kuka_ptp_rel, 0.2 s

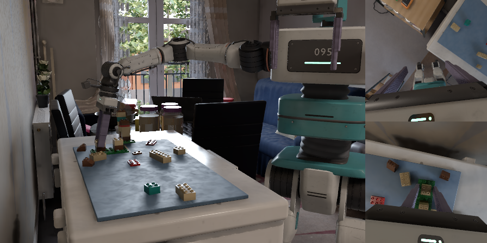R joints 65 102 -81 80 -86 65 18, 314 -712 54, 16 -13 -98, -63 -78 0, 46. L joints 122 9 -84 84 121 -103 81, 373 -15 339, 0 0 -100, 0 -100 0, 128. Torso joints 380. Base. Camera 1314 152 371, -87 -46 -19, -47 88 0

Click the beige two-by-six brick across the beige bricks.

R: PTP_REL {A1 0.59, A2 0.99, A3 3.51, A4 1.23, A5 -0.93, A6 4.09, A7 1.07}
